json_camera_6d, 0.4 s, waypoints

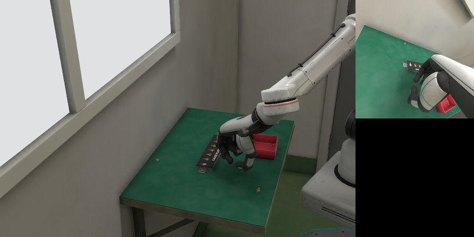R 172 141 1296, 5 88 47, -61 -35 71, 3, tips 25 49 154, 25 85 156, 9 62 105, -14 57 94, -31 56 84. Camera 767, -4 -89 -46
{"arm": {"position": [0.172, 0.141, 1.296], "rotation": [-0.793, 0.323, -0.517, -0.608, -0.350, 0.713], "gripper": 0.003, "thumb": [0.025, 0.049, 0.154], "index": [0.025, 0.085, 0.156], "middle": [0.009, 0.062, 0.105], "ring": [-0.014, 0.057, 0.094], "little": [-0.031, 0.056, 0.084]}}

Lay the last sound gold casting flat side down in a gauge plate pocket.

{"arm": {"position": [0.218, 0.166, 1.253], "rotation": [-0.411, 0.445, -0.796, -0.910, -0.155, 0.383], "gripper": 0.003, "thumb": [0.025, 0.049, 0.154], "index": [0.025, 0.084, 0.156], "middle": [0.009, 0.062, 0.105], "ring": [-0.014, 0.057, 0.094], "little": [-0.030, 0.056, 0.085]}}
